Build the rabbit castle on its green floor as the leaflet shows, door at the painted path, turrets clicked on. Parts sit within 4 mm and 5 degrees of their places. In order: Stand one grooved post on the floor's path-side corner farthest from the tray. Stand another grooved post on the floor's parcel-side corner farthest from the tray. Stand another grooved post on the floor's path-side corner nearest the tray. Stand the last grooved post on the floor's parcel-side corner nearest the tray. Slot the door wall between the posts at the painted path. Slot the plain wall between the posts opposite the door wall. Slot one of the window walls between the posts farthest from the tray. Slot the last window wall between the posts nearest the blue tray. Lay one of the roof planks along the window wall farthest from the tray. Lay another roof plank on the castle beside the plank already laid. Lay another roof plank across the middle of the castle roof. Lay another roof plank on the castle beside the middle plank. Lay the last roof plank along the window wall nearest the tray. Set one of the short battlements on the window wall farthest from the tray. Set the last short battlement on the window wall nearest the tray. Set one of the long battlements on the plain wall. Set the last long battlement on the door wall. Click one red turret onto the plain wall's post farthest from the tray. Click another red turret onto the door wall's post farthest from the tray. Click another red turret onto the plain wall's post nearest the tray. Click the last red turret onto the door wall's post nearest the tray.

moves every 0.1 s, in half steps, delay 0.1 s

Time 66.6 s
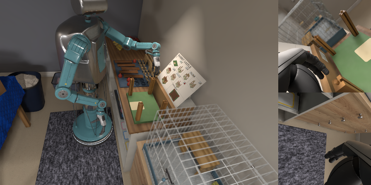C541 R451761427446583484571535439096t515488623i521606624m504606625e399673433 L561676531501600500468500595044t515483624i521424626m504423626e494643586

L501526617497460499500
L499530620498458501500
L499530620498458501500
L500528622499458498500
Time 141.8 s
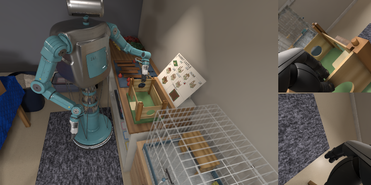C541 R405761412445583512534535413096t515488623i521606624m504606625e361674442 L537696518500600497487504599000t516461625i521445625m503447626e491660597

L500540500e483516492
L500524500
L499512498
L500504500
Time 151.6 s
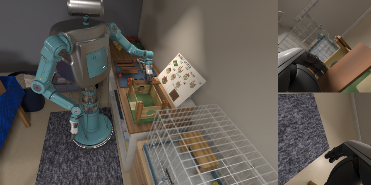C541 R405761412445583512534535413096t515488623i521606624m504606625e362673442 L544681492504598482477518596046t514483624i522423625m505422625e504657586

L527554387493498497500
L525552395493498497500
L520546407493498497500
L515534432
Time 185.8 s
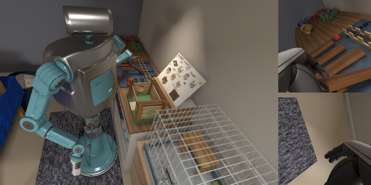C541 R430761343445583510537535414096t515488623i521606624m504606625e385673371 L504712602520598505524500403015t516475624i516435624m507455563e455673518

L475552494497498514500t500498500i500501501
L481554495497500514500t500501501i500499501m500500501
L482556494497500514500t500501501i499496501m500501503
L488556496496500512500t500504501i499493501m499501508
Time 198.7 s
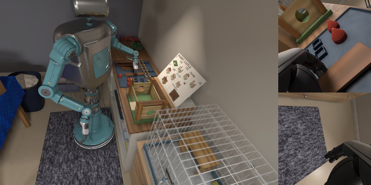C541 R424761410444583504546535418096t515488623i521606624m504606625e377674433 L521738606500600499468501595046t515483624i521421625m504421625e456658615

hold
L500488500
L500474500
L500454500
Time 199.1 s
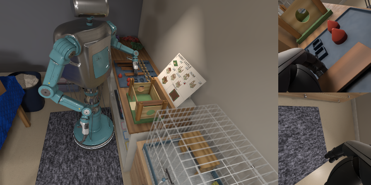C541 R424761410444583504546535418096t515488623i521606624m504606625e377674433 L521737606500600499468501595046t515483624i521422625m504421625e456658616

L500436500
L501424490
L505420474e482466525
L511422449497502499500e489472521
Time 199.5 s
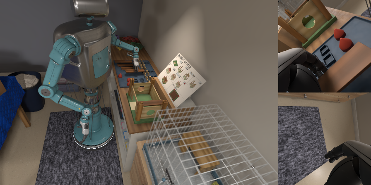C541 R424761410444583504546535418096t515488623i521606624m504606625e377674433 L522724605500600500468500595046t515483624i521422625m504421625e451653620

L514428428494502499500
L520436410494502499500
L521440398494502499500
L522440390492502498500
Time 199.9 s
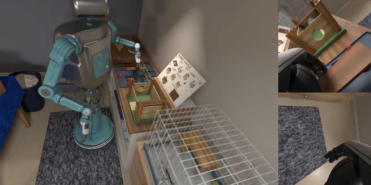C541 R424761410444583504546535418096t515488623i521606624m504606625e377674433 L525708590501600498469503595046t515483624i521422625m504422625e451649623

L522440390492502498500
L524440391493502497500
L524440391493502497500
L523440392492502498500
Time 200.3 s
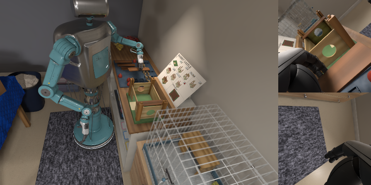C541 R424761410444583504546535418096t515488623i521606624m504606625e377674433 L529696567502600493470507595046t515483624i521422625m504422625e460649623

L523442392492502498500
L523446389492502498500
L524450387492502498500e584520453
L525460384492502498500e580534432
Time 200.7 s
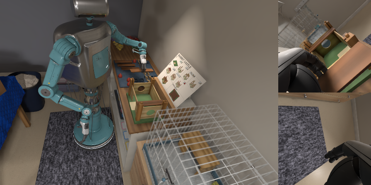C541 R424761410444583504546535418096t515488623i521606624m504606625e377674433 L534683543504599489472512595046t515483624i521422625m504422625e476649619

L525472381492502498500e575542416
L526486378493502497500e565544403
L526500378493502497500
L527518380492502498500
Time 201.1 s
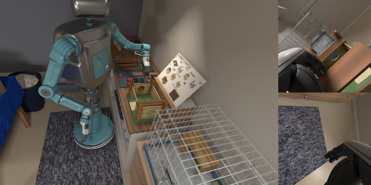C541 R424761410444583504546535418096t515488623i521606624m504606625e377674433 L539677517505599484473516595046t515483624i521422625m504422625e492657602

L525536384492502498500
L522550388493502497500
L523560392493502497500
L521560400493502497500
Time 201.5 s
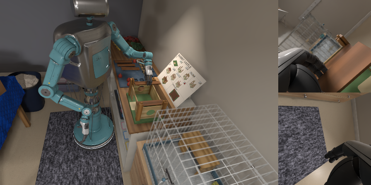C541 R424761410444583504546535418096t515488623i521606624m504606625e377674433 L544683492505598480475521594046t515483624i521422625m504422625e499664581

L517554414493502497500
L513542438
L508528460
L502514480499500498500
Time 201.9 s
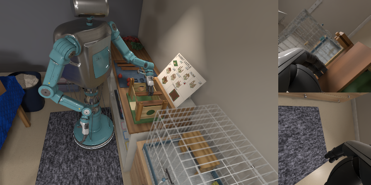C541 R424761410444583504546535418096t515488623i521606624m504606625e377674433 L548694474506597476476525594046t515483624i521422625m504422625e500666565

Lt502465489i500523495m501513497
L500502500
hold
hold
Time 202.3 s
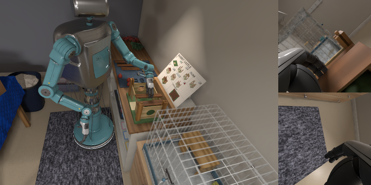C541 R424761410444583504546535418096t515488623i521606624m504606625e377673433 L549696471507597475476526594046t515483624i522422625m504421625e500667563

L501502497499500498500
L502506496
L501508494499500498500
L500508496498500497500
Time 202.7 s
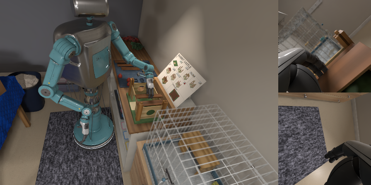C541 R424761410444583504546535418096t515488623i521606624m504606625e377673433 L549697471507597475477526594046t514483624i522422625m505421625e500667563

L499510498
L500510500
L500510500
L500512500
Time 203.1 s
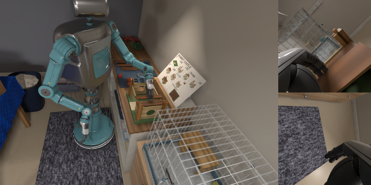C541 R424761410444583504546535418096t515488623i521606624m504606625e377673433 L549699470509596474477527593046t514483624i522422625m505421625e499667562

hold
hold
L500500500
Lt504465490i498523495
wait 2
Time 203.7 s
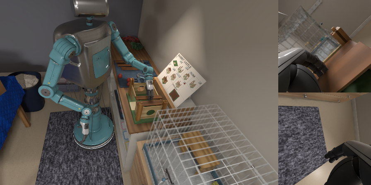C541 R424761410444583504546535418096t515488623i521606624m504606625e377673433 L549700470509596474477527593046t514483624i522422625m505421625e499668562

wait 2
Lt503475494i500517497m500510498
Lt501493499i500505499m500503499
Lt500501500i500499500m500499500
Lt500501500i500498500m500498500
Lt500501500i500498500m500498500
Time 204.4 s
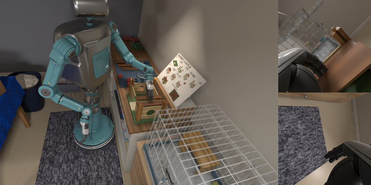C541 R424761410444583504546535418096t515488623i521606624m504606625e377673433 L549700470509596474477527593050t514485624i521421625m504420625e499668562

Lt500502500i500498500m500498500
Lt500505500i500496500m500496500
hold
Lt501502500i500499500m500499500
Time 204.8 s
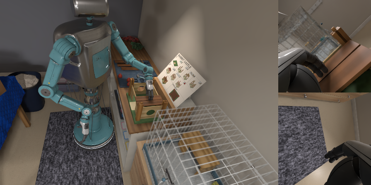C541 R424761410444583504546535418096t515488623i521606624m504606625e377673433 L549700470509596474477527593056t514488624i521417625m504417625e499668562

Li500502500m500502500
L502500499t501499500
L502500496t500499500
L501500494
L500500493
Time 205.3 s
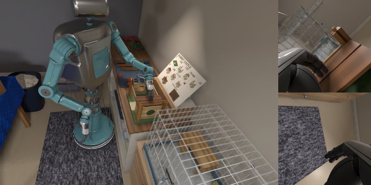C541 R424761410444583504546535418096t515488623i521606624m504606625e377673433 L549700470509596474477527593056t515489624i521418625m504418625e499668562

L501500494
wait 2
Lt500499500
L499500503
hold
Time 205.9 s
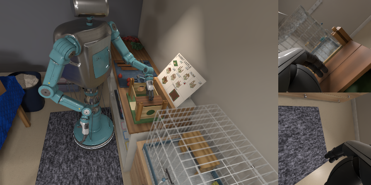C541 R424761410444583504546535418096t515488623i521606624m504606625e377673433 L549700469509596474477527593056t515489624i521418625m504418625e499667561

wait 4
L498500501
hold
hold
L500498500t500501500i500499500
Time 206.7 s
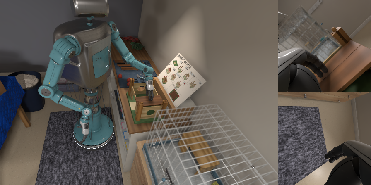C541 R424761410444583504546535418096t515488623i521606624m504606625e377673433 L549700469509596474477527593055t515488624i521418625m504418625e499668562

L500490500i500498500m500499500
L501476502
L501454502t500501500
L500436504
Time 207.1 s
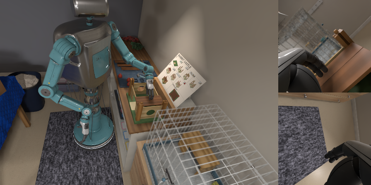C541 R424761410444583504546535418096t515488623i521606624m504606625e377673433 L549697470509596474477527593057t515489624i521417625m504417625e499667562

L503430520501500502500
L506434541
L511450571503500501500
L515466597506500501500
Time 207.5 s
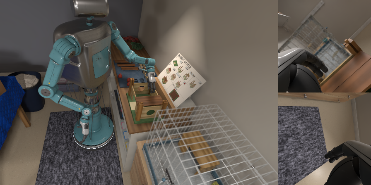C541 R424761410444583504546535418096t515488623i521606624m504606625e377673433 L550682476509596475477527594057t515489624i521417625m504417625e503664565

L517480614507502503500
L516488624505502504500
L512492626505500504500
L510494627507500503500
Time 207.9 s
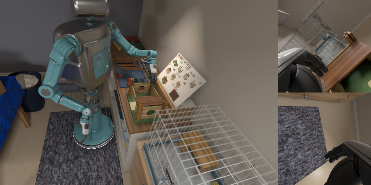C541 R424761410444583504546535418096t515488623i521606624m504606625e377673433 L553678501507597478477523595057t515489624i521417625m504417625e503660583

L506500628507502503500e469472583
L503506627506502501500e461472578
L498516626506500501500e456472577
L492526625507500503500
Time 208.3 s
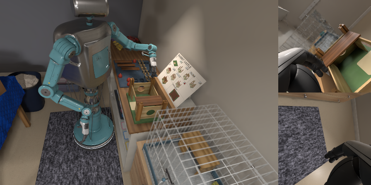C541 R424761410444583504546535418096t515488623i521606624m504606625e377673433 L554678529506598482477519596057t515489624i521417625m504417625e496653602

L486538622507500503500
L481544618507500503500
L476550613507500503500
L471552612507502503500
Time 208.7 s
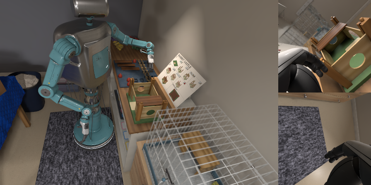C541 R424761410444583504546535418096t515488623i521606624m504606625e377674433 L551686555504599486477515596057t515489624i521417625m504417625e485648616

L465556611508502502500
L460556610508500502500
L454556608507500503500
L450554606507500503500
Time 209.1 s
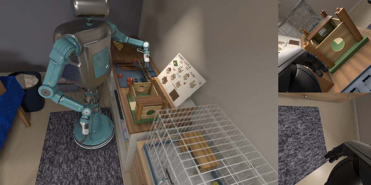C541 R424761410444583504546535418096t515488623i521606624m504606625e377674433 L543697579503599490478510597057t515489624i521417625m504417625e472646622

L444556603507500503500
L441556602507500503500
L437556600507500503500
L436556598507500503500
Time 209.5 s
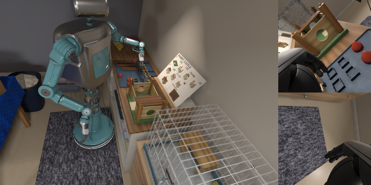C541 R424761410444583504546535418096t515488623i521606624m504606625e377674433 L531709601502600494478507597057t515489624i521417625m504417625e461647624

L432556596507500503500
L431554594507500503500
L436550587507500503500
L443546575507500503500
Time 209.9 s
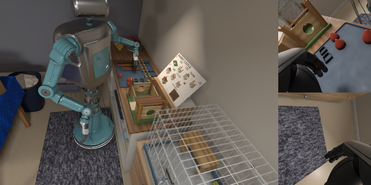C541 R424761410444583504546535418096t515488623i521606624m504606625e377674433 L517720622501600497478503597057t515489624i521417625m504417625e455647624

L458534554
L474522535
L487510517503502501500
hold
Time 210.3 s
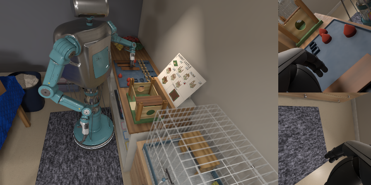C541 R424761410444583504546535418096t515488623i521606624m504606625e377674433 L509726633500600499478501598057t515489624i521417625m504417625e455648623

hold
hold
L500510500
L500518500
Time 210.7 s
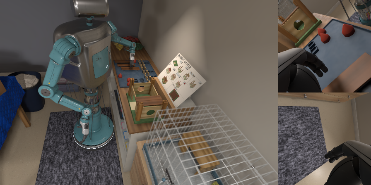C541 R424761410444583504546535418096t515488623i521606624m504606625e377674433 L509726633500600500479500598057t515489624i521417625m504417625e455648624

L501530497
L501538497500498500500
L502538499
L500534500
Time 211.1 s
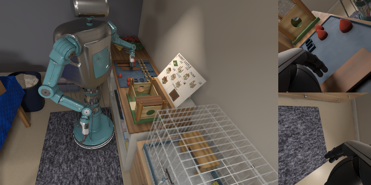C541 R424761410444583504546535418096t515488623i521606624m504606625e377674433 L509733632500600500478500598057t515489624i521417625m504417625e458651621

L500524500
L500514500
hold
hold
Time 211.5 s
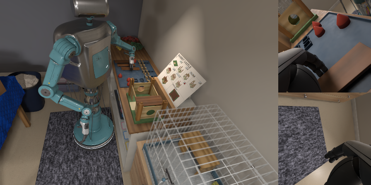C541 R424761410444583504546535418096t515488623i521606624m504606625e377674433 L509738632500600500478500598057t515489624i521417625m504417625e462653619

L500500500
hold
Lt500497500i500503500m500503500
Lt500491500i500509500m500508500
Lt500497500i500502500m500501500
Lt501486498i500508499m500504499
Lt502474495i499515498m500507498
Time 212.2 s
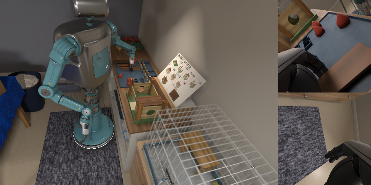C541 R424761410444583504546535418096t515488623i521606624m504606625e377674433 L509738632500600500478500598051t515486624i521421625m504420625e462653619

Lt503465491i499522496m500512498
Lm500512497
Lt503466490i500524495m500514497
Lt503465490
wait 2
L500490500
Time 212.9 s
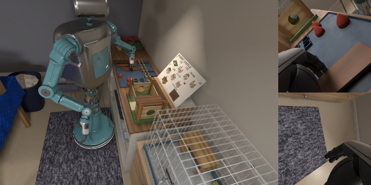C541 R424761410444583504546535418096t515488623i521606624m504606625e377674433 L509738632500600500478500597046t516483624i521422625m504422625e462653619

L501476497
L503460486
L505450471e458476519
L511444446497500499500
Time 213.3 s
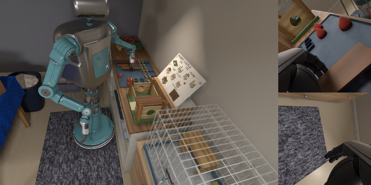C541 R424761410444583504546535418096t515488623i521606624m504606625e377674433 L510733631500600500478500598046t515483625i522422625m504422625e457651621

L518440426494500499500
L523442411494500499500
L525446400494500499500
L526446394493500500500
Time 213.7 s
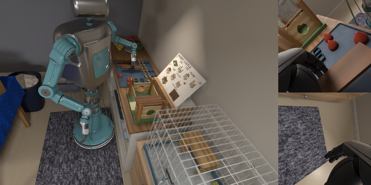C541 R424761410444583504546535418096t515488623i521606624m504606625e377674433 L513721616501600499478501598046t515483625i522422625m504422625e448647623

L525446393492500498500
L528448393
L528448393494498499500e518498503
L528446393492498498500
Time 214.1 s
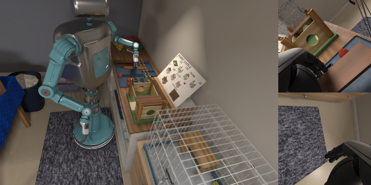C541 R424761410444583504546535418096t515488623i521606624m504606625e377674433 L519709593501600495478505597046t515483625i522422625m504422625e447648623

L526448394492500498500
L526448394492500498500
L526446394
L528446396494500499500
